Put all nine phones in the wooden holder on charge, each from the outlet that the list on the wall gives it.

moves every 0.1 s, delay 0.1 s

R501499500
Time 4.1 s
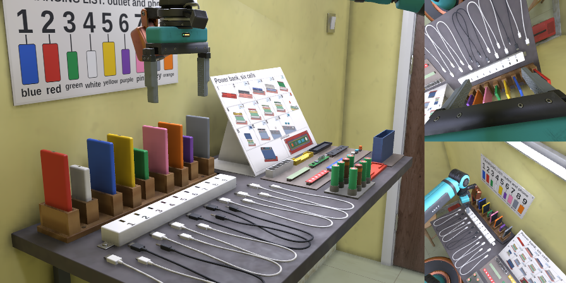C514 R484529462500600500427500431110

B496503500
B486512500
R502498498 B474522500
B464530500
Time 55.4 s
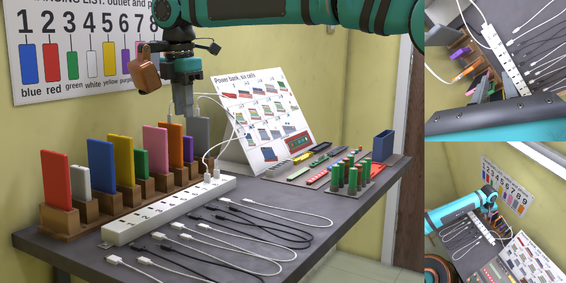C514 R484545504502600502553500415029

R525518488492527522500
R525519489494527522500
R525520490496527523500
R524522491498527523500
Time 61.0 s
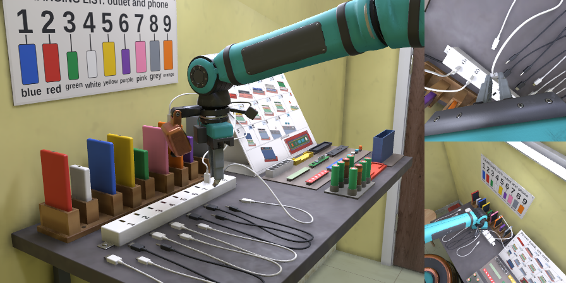C514 R502579495504600502533501406014

R496498500510480483500
R495498501511480483500
R495498501512480484500
R494499503513480484500
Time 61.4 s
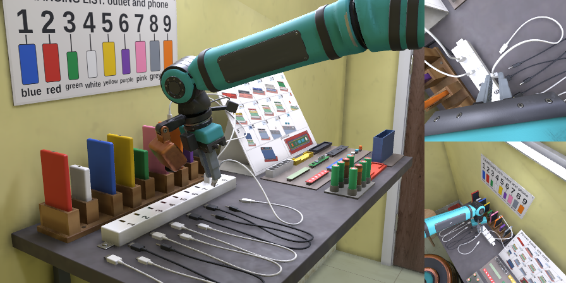C514 R500578495526595519558500419014

R492500505514480485500
R488500507514481487500
R481501512511486491500
R476503516507491495500
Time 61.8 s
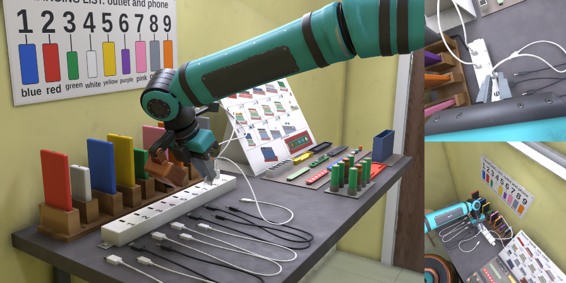C514 R497578497536583542576499436014

R481503514
hold
R499498501
hold
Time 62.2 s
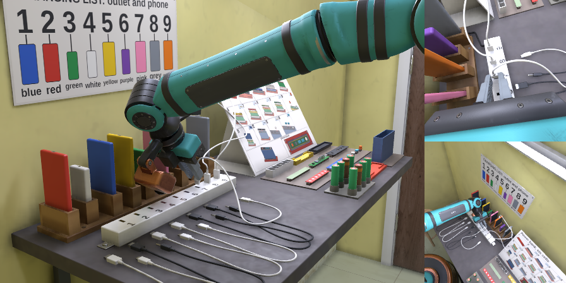C514 R490580502536579550581499442014

hold
hold
hold
hold
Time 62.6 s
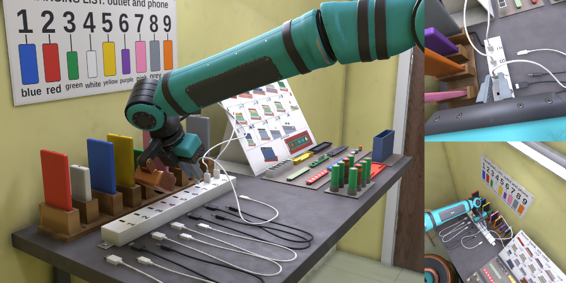C514 R490579502536579550581500442014

R501501500
R501503500
R501504500
R501504500
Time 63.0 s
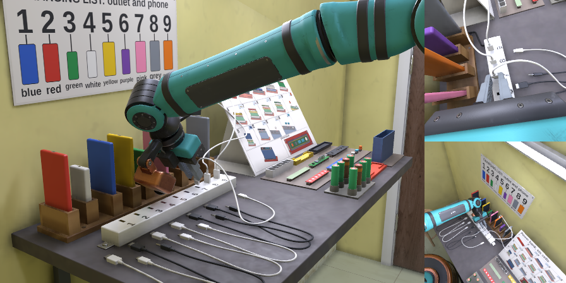C514 R490580502536579550581500442014

R502504500
R502504500
R501504500
R501504500
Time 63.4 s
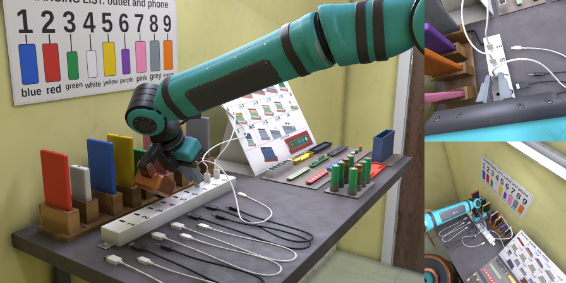C514 R490582502536579550581500442014

R501505500500500500500
R501506500
R501507500
R501508501
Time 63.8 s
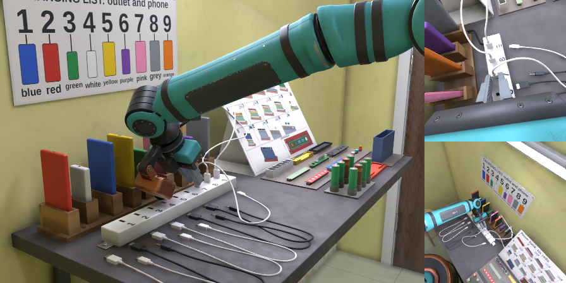C514 R490583501536578550581500442014

R501508501
R501507501
hold
hold
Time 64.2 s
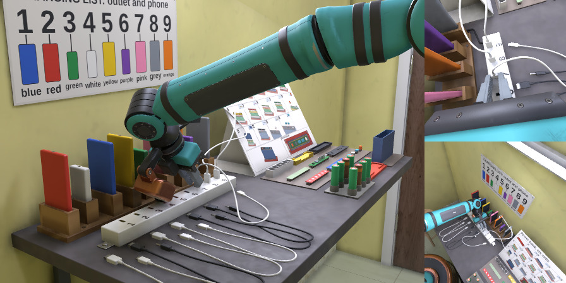C514 R490584501537578551581500442014

hold
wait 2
R501502501
R501498500499500501514
R501497500
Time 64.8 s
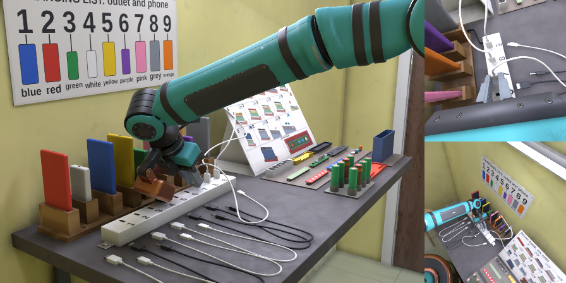C514 R490584501537578551581499441014

hold
R502497500
R501496499
R498486491499500501500
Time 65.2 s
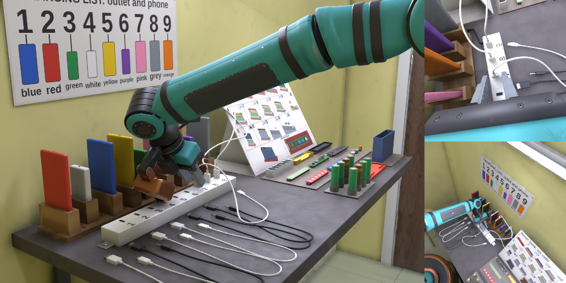C514 R490583502537578550581500441028

R495475483497500502500
R500471481490501508500
R508476486481503514497
R515482494477509519500
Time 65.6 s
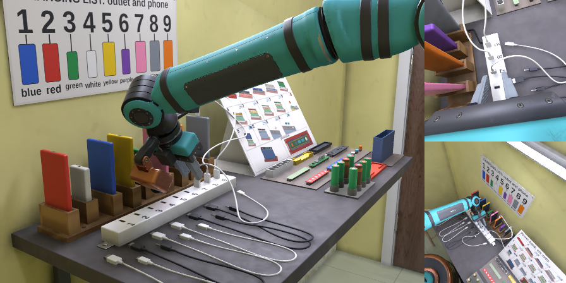C514 R488577497534582547581500441028

R516487499477516520500
R515492502481522519500
R514494503484526518500
R515495504487528517500
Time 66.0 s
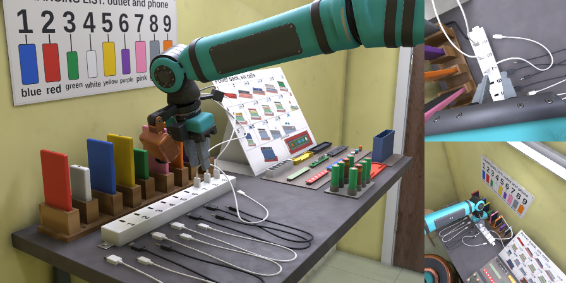C514 R493572496520596522573500431025

R515495505489529517500
R516496506491529518500
R516497506492529519500
R517498506494529520500
